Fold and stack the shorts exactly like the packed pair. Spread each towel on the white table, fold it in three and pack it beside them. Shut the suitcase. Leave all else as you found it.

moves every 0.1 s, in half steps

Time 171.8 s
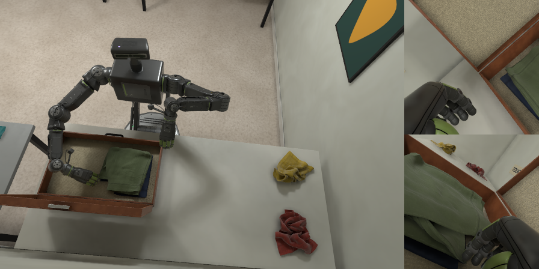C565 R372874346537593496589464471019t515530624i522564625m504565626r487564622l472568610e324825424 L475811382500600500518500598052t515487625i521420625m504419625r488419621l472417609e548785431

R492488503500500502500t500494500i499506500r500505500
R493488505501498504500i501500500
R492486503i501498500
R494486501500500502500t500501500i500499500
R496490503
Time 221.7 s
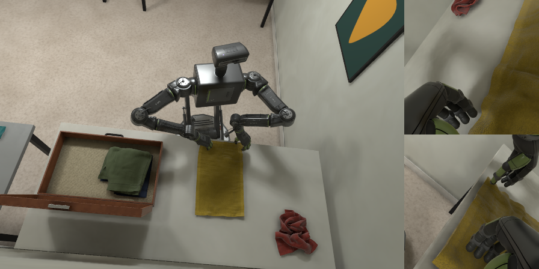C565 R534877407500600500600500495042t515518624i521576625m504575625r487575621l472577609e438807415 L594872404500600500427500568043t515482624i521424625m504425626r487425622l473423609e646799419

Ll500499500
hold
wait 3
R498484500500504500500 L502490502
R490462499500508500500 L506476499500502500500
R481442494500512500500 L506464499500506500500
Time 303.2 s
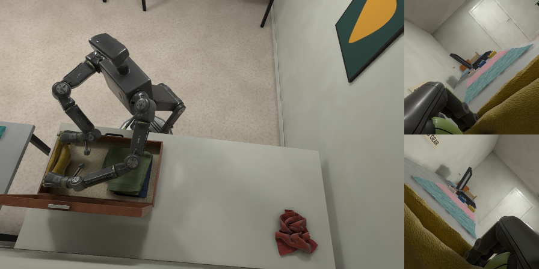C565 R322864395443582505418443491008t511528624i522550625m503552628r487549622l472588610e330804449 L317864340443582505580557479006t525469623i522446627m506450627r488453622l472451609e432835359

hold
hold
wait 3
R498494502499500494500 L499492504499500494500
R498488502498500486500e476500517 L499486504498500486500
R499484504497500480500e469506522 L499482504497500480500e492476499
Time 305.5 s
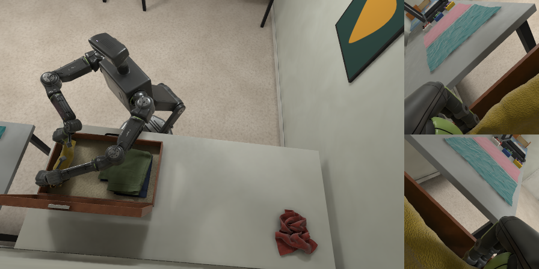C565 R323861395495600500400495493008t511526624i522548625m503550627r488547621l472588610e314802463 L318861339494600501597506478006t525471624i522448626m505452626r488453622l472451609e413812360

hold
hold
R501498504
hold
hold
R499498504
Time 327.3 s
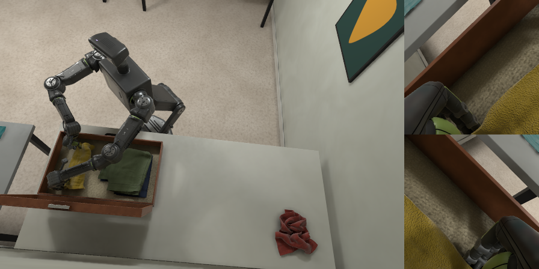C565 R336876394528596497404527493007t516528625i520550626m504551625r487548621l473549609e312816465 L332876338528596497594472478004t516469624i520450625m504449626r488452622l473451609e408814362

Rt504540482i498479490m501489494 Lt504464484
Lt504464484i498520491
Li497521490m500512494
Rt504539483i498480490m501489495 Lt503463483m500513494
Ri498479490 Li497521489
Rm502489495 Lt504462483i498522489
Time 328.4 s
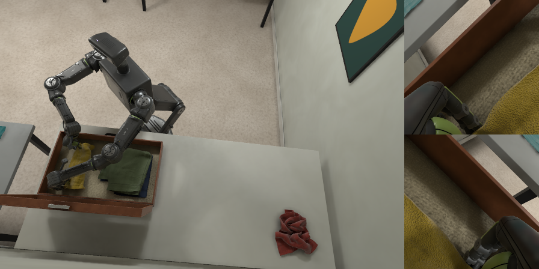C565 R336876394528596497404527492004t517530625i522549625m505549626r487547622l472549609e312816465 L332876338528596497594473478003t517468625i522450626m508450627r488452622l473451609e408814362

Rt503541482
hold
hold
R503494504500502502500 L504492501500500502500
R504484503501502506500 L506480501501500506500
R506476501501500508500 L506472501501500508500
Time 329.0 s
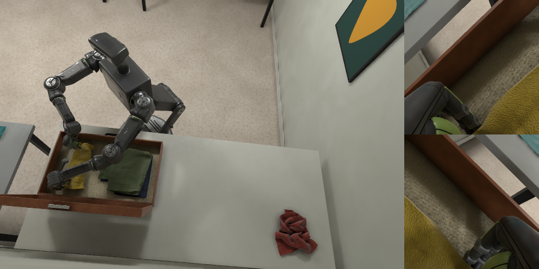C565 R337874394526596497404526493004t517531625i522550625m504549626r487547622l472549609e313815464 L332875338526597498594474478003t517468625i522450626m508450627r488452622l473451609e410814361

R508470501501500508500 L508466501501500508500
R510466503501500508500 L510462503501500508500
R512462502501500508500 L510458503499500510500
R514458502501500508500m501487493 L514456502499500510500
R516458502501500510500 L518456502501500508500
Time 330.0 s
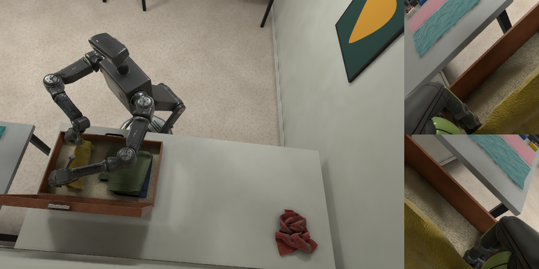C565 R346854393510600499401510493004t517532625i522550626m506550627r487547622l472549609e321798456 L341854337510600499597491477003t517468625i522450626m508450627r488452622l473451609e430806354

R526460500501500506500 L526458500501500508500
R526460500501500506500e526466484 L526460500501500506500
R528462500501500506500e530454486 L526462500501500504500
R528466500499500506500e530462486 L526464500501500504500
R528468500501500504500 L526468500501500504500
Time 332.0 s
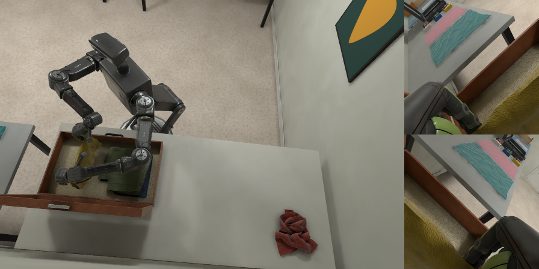C565 R359837392500600500400500493004t517532625i522551626m506550627r487547622l472549609e334782450 L354837336500600500597500477003t517468625i522449626m508449627r488451622l473451609e446802353

hold
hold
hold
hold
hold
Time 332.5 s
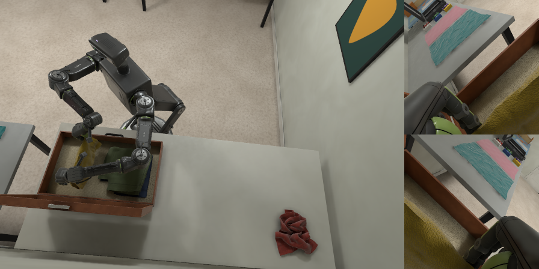C565 R359837392500600500400500493004t517532625i522551626m506550627r487547622l472549609e334782450 L354837336500600500597500477003t517468625i522449626m508449627r488451622l473451609e446802353

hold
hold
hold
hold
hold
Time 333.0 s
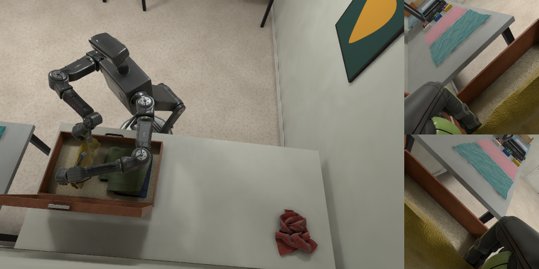C565 R359837392500600500400500493004t517532625i522551626m506550627r487547622l472549609e334782450 L354837336500600500597500477003t517468625i522449626m508449627r488451622l473451609e446802353

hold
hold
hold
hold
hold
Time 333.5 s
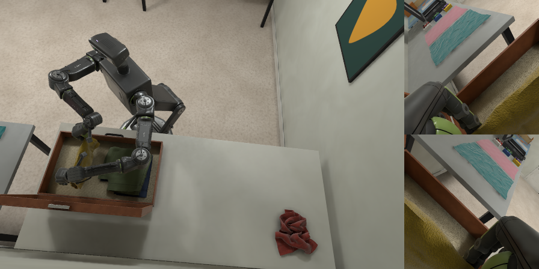C565 R359837392500600500400500493004t517532625i522551626m506550627r487547622l472549609e334782450 L354837336500600500597500477003t517468625i522449626m508449627r488451622l473451609e446802353

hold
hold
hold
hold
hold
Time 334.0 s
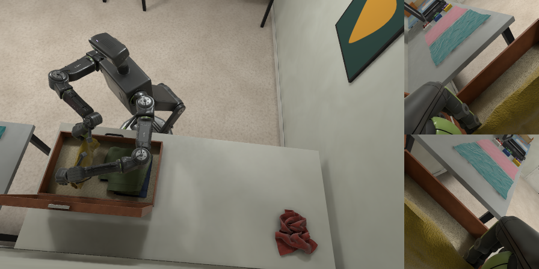C565 R359837392500600500400500493004t517532625i522551626m506550627r487547622l472549609e334782450 L354837336500600500597500477003t517468625i522449626m508449627r488451622l473451609e446802353

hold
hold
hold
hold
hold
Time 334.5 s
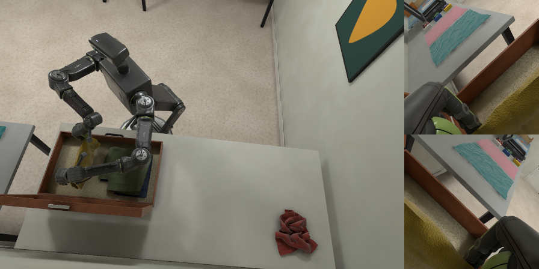C565 R359837392500600500400500493004t517532625i522551626m506550627r487547622l472549609e334782450 L354837336500600500597500477003t517468625i522449626m508449627r488451622l473451609e446802353

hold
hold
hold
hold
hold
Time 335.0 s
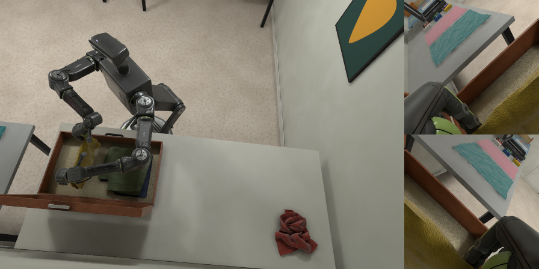C565 R359837392500600500400500493004t517532625i522551626m506550627r487547622l472549609e334782450 L354837336500600500597500477003t517468625i522449626m508449627r488451622l473451609e446802353

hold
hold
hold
R510500503 L508500503
R520504501 L518504502
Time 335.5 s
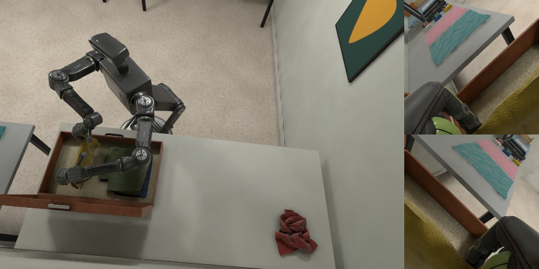C565 R360838392500600500400500493004t517532625i522551626m506550627r487547622l472549609e335782450 L355838336500600500597500477003t517468625i522449626m508449627r488451622l473451609e447803353

R524508501 L522506501
R522510501 L522508501
R518514502 L518514500
R514518502 L512518502
R508524503 L508522503
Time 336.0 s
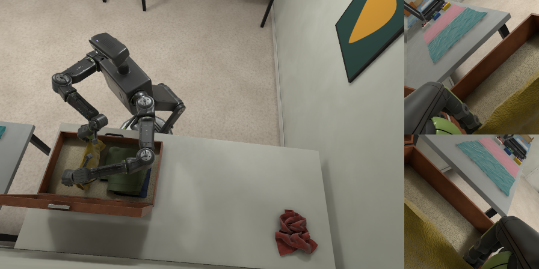C565 R365842392500600500400500493004t517532625i522551626m506550627r487547622l472549609e338784447 L360842336500600500597500477003t517468625i522449626m508449627r488451622l473451609e452805353

R504526501 L504526501
R494524503500500498500 L494524503500500498500
R484518504499500496500 L482516504497500496500
R469514506499500494500 L469512508497500496500
R459512508499500494500 L461512507499500496500
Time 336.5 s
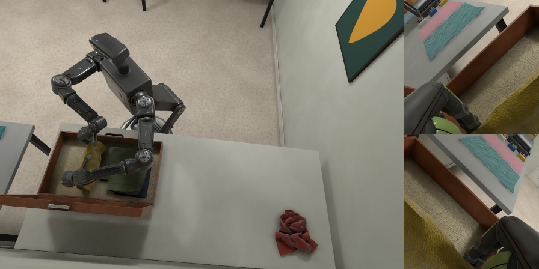C565 R362848392502600500400502493004t517532625i522551626m506550627r487547622l472549609e335788448 L357848336502600500597498477003t517468625i522449626m508449627r488451622l473451609e449806353

R457512508499500494500 L457514508499500494500
R459514508499500496500 L457514508499500494500
R463518507499500496500 L460516505e456498502
R465520507e472530514 L466520505500500498500
R467522507499500496500e472536514 L469522506499498496500
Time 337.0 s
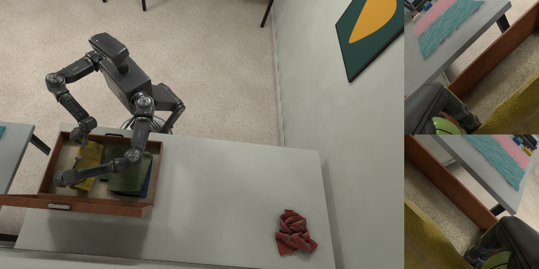C565 R351853393507600500400506493004t517532625i522551626m506550627r487547622l472549609e326792453 L346853337506600500597494477003t517468625i522449626m508449627r488451622l473451609e436807353

R469526506e476532513 L467526507
R468526504499500496500e478532513 L467526507498500498500
R468528504 L469526506497500496500
R469528506497500496500 L471526506
R471526506 L471526506499500496500
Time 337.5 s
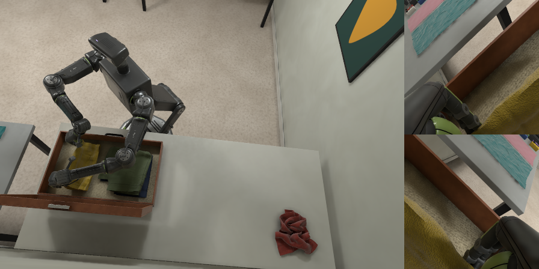C565 R343861394510599499401510493004t517532625i522551626m506550627r487547622l472549609e319800457 L337861338509600499597491478003t517468625i522450626m508449627r488451622l473451609e426809355

R471524506500500498500 L473524506
R473524506500500498500 L473522506
R474524505 L474524505498500498500
R474522505500500498500 L474524505
R476522505499500496500 L476522505500500498500
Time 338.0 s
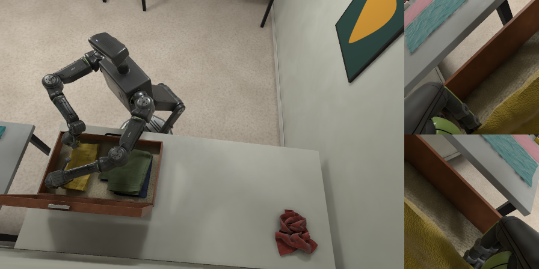C565 R335868394512599499401512493004t517532625i522551626m506550627r487547622l472549609e315804461 L330868338512599499597488477003t517468625i522450626m508449627r488451622l473451609e416813359

R476522505 L476520505500500498500
R478520503 L478518505
R480518505 L480516505
R482516504500500498500 L482516504
R482514504 L484514504
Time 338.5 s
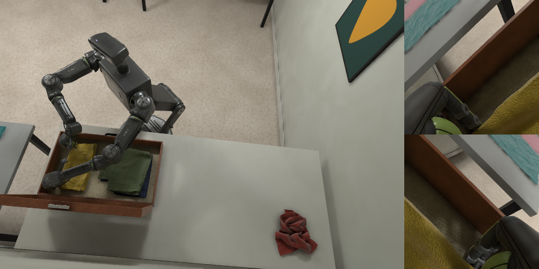C565 R329874395514599499401514493004t517532625i522550626m506550627r487547622l472549609e313808463 L324874339513599499597487477003t517468625i522450626m508449627r488451622l473451609e408816363

R484512504 L487512506500500498500
R488510504 L489510506
R493506505 L493506505
R497504504
hold
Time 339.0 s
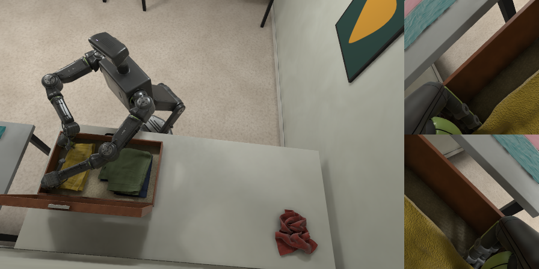C565 R327876395514599499401514493004t517532625i522550626m506550627r487547622l472549609e312809465 L321876339514599499596486477003t517468625i522450626m508449627r488452622l473451609e403817366

hold
R500498502500500500500
hold
hold
hold
R500498502
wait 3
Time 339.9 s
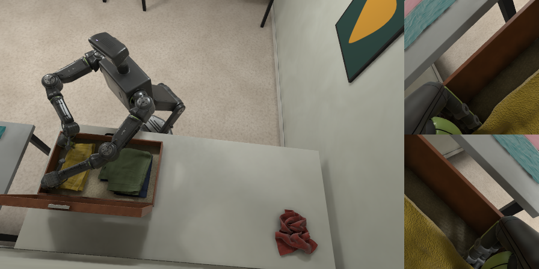C565 R327876395514599499401514493004t517532625i522550626m506550627r487547622l472549609e312809465 L321876339514599499596486477003t517468625i522450626m508449627r488452622l473451609e403817366

hold
Rt502534486i497482492m499490494r500503500l499502500 Lt502467486i497518492m497510494r500499500l499498500
Rt499517494i499498498m499503497r500507500l498510501 Lt500485495i499500499m497499497r499490501l498490501
Rt498497499i499514500m499516498r500518501l499519501 Lt498503499i499486500m498487499r500485500l499480501
Rt498491499i499517500m500517499r500522501l501521500 Lt499509500i499481500m499486499r500484499l501480500
Rt498489500i499518499m500515499r500515500l502513499 Lt498510500i499482498m499486499
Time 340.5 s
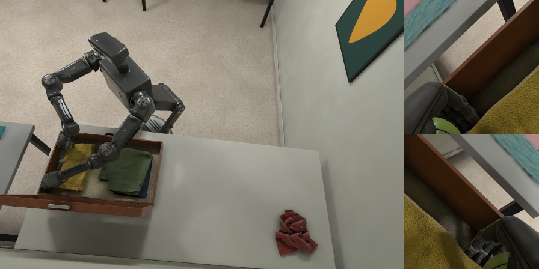C565 R327876395514599499401514493023t515528624i521565626m504566625r487567622l472570610e312809465 L321877339514599499596486477021t516472624i521435626m505438625r487436622l472430610e403817366

Rt499490500i500510499m500507500 Lt499509500m499488499r500492500l501495499
Rt499493500i500503499m500502500 Lt499507500i500497500m499489500r500493500
Ri500498500 Lm499489500r500496500
Rt500498500 Li501502500m499490500
Lt500502500m499490501
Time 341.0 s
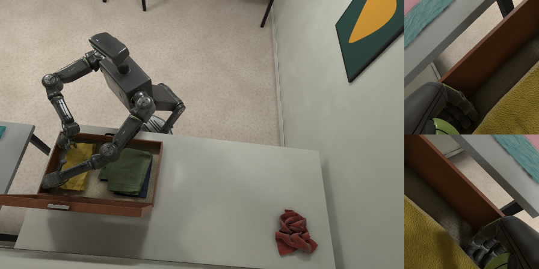C565 R327876395514599499401514493035t514520624i521570625m504570625r487570622l473572609e312809465 L322877339514599499596486477033t515479624i521430625m504431624r487429622l472428609e404817365

Rt500500501 Lt500501500i500501500m498490501
Rt500501501 Lt500500501r500501500
Rt501505500i500497500m500498500r500494500l500494500 Lm499492501
Rt501513497i500493498m500496499r500493500 Lt501499500
R501492504501500504500t501515496i500491498m500495499l500494500 L494484503501500504500t501500500m499493501
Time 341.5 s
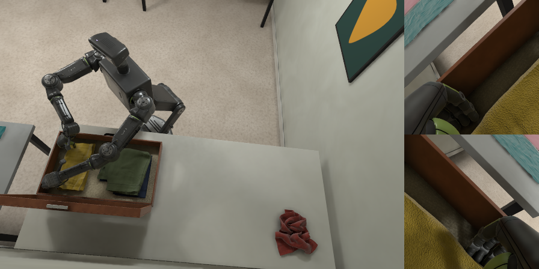C565 R327876395514599499401514493022t515529623i521565624m504567625r487565622l472567609e312809465 L322877339514599499596486477033t514478624i521430625m504428625r487430622l472428609e404817365

R499480504501500508500t501508498i500495499r500497500 L495470505501500508500t501500500m499494501
R500468502499500510500t500500501i500499500m500499500r500498500l500497500 L497456504500500512500t501499500m499495501
R504456503499500510500t500496502i500501501m500500501r500497500 L501446504500500512500m500497501
R508448503501500508500t500496502l500498500 L504442503501500510500
R510444503501500508500m500499501r500497500l500498500 L510440503501500508500t500499500m501501500
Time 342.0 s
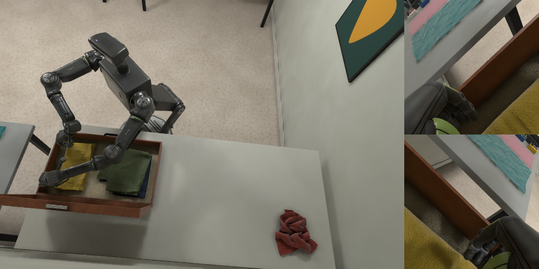C565 R327866395506600500400506493020t515530624i521563625m504565625r487561622l472563609e313804463 L322866339505600500597495477035t515477624i521430625m503424626r487430622l472428609e410814361

R514442500501500508500t500493501i500507501m500505500r500509500l500509500 L514440502501500506500m501505499
R516440500m500505500r500509500l501509500e513462490 L518438502501500504500m501506499
R520440501500500502500r500508500l500508500 L522438501e523470489
R524440501500500502500 L524438501500500502500m500502500e527472490
R526442500500500502500e521452489 L527440502500500502500e529474490
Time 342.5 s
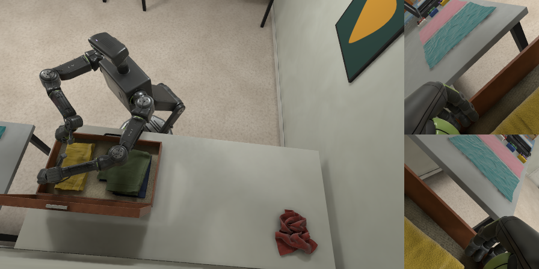C565 R333850395502600500400502493031t515523624i521570626m504570625r487570622l472572610e316794461 L327850339501600500597499477031t515476624i521430625m504430625r487430622l472428609e418807358

R528446500e523450491 L530444500500500502500
R530450500500500502500 L532450500500500502500
R530454500 L530454500
R526462500 L526462500
R524468501500500502500 L524466501
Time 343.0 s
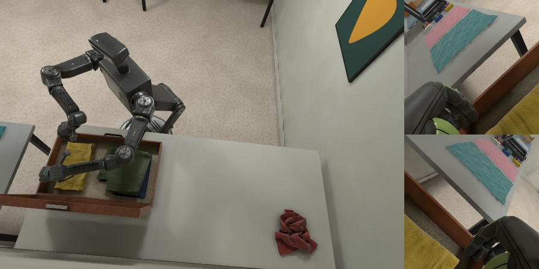C565 R340838394500600500400501493032t515523624i521570626m504570625r487570622l472572610e322784458 L335838338500600500597500477031t515476624i521430625m504430625r487430622l472428609e426802355

R516478502 L516476502500500502500
hold
L502498502
R498498502
Ri500501500r500501500l500501500 L501498504t500501500i500499500m500499500r500498500l500498500
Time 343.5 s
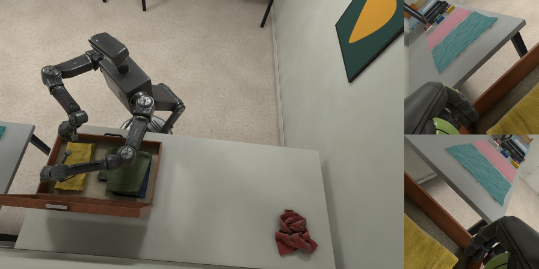C565 R342836394500600500400500493032t515523624i521570626m504570625r487570622l472572610e324783458 L336836338499600500597501477031t515476624i521430625m504430625r487430622l472428609e429802355

R495494509500496500500t500493500i500508500m500508500r500508500l500508500 L501494508500496500500t500508500i500492500m500492500r500492500l500492500
R484488518500490500500e481482525 L502488512500488500500
R471484528500484500500e475466540 L502482516500482500500
R464480533500480500500e468468549 L501478520500478500500t500502500
R458478534500476500500t500499500e461480556 L503478522500474498500
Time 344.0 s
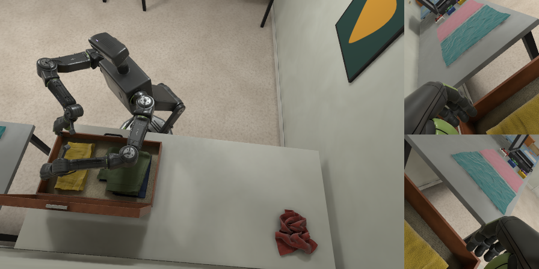C565 R335833399500600500402500480046t515517624i521578626m504578625r487578622l472580610e318778465 L337833341499600500600501492047t515484624i521422625m504422625r487422622l472420609e432800354

R454474534500474498500 L503474524500472498500
R450474537500472498500 L506474529500470500500
R447472537500470500500 L508472531500466500500
R443472538500470500500 L511472535500466500500e514472502
R440470536500470500500 L511470539500466500500
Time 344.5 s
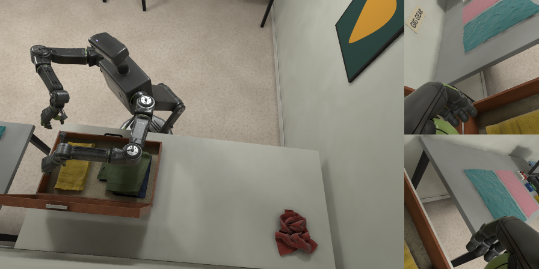C565 R321826409500600500411500454047t515516624i521578626m504578625r487578622l472580610e306776485 L339826348499600500598501522047t515484624i521422625m504422625r487422622l472420609e437794354

R440470534500468500500 L511470539500464500500
R440472530500468500500 L510470541500464500500
R441474528500470500500 L508472541500466498500
R445474526500472500500 L508474541502470498500
R453476523500474500500 L507476539502472500500
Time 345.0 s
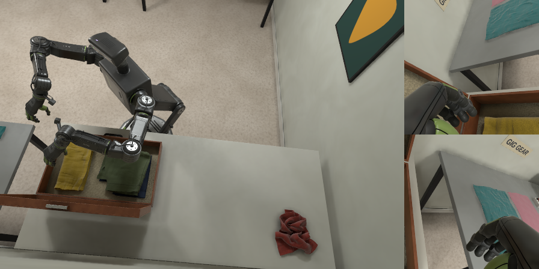C565 R305819416500600500428500431047t515516624i521578626m504578625r487578622l472580610e299780504 L341819359500600500586501551047t515484624i521422625m504422625r487422622l472420609e436787356

R458478518500476500500 L507478537500474500500
R464480515500480500500 L507480533500476498500
R468484514500484500500 L506482527500480498500
R479488509500488500500 L505488520500488500500
hold
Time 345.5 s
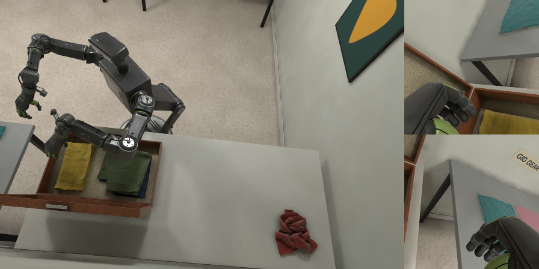C565 R296815419500600500440500420047t515516624i521578626m504578625r487578622l472580610e297782512 L342815366500600499576501565047t515484624i521422625m504422625r487422622l472420609e433782358

hold
L502498500500500500500
hold
hold
R504498501
R504498501
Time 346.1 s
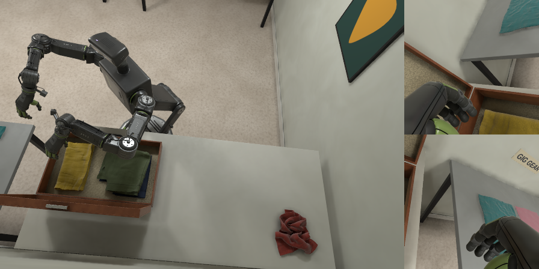C565 R297815419500600500439500420047t515516624i521578626m504578625r487578622l472580610e297782512 L342815366500600499576501565047t515484624i521422625m504422625r487422622l472420609e433782358

hold
hold
B500501501
B497505505
B492512512
B486521520
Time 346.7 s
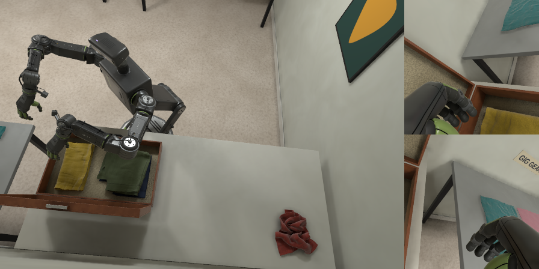C565 R299815416501600500441500419047t515516624i521578626m504578625r487578622l472580610e300782509 L345815364500600499575500567047t515484624i521422625m504422625r487422622l472420609e437782357

B480530528
B475537535
B471542541
B468547546
B465551550
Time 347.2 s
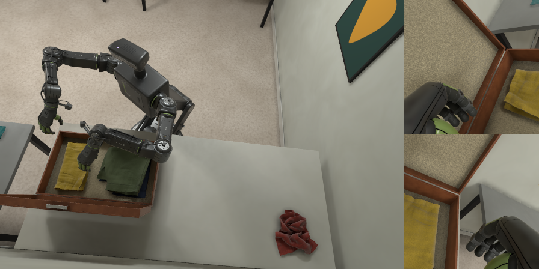C565 R335815395500600500453500412047t515516624i521578626m504578625r487578622l472580610e321782487 L388815349500600499565501576047t515484624i521422625m504422625r487422622l472420609e479782356

B462553553
B461555555
L504496503 B461555555
B462554554
B463552552
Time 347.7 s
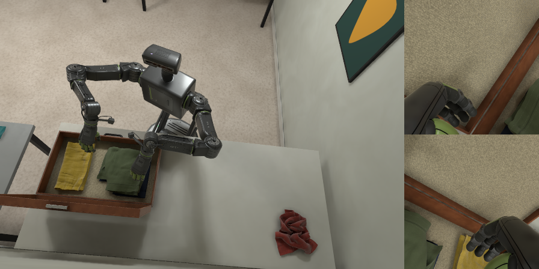C565 R390815373500600500472500404047t515516624i521578626m504578625r487578622l472580610e357782461 L451815339500600500548501588047t515484624i521422625m504422625r487422622l472420609e539781364

B466549548
B469544544
B474538538
B479532531
B484525524
